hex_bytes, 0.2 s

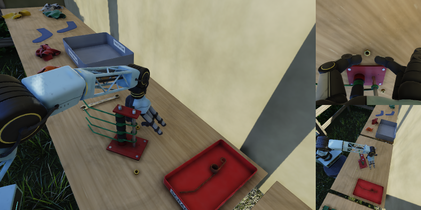R -40 678 661, 4 100 -1, 94 -4 -33, 32, tips 0 -29 158, 30 124 158, 0 27 160, -30 125 157. Base. Camera 716, 6 64 77, 100 -9 0

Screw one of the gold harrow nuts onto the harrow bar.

8037FA817800800800CA7800800800800800800800800800800800800800800800
